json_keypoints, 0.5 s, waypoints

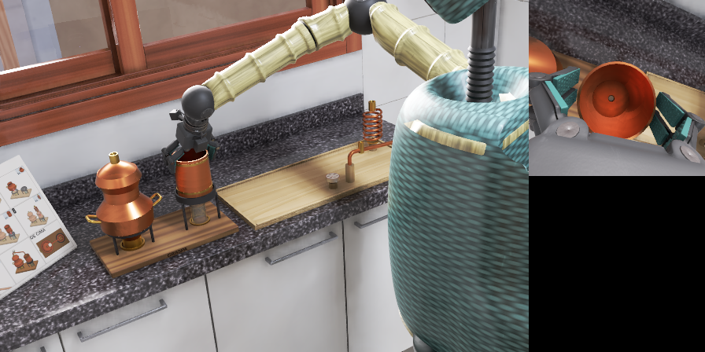R 886 -23 1135, 49 -14 -86, -27 -96 0, 112. Base. Camera -417 1027 1896, 62 -64 -45, -74 -66 -9
{"arm": {"points": [827.4, -6.2, 1238.8, 903.7, 40.3, 1135.1, 867.6, -86.2, 1135.3]}, "base": [0.0, 0.0, 0.000]}

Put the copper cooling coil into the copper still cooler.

{"arm": {"points": [824.2, -14.2, 1296.3, 901.2, 32.2, 1193.1, 865.5, -94.4, 1193.4]}}
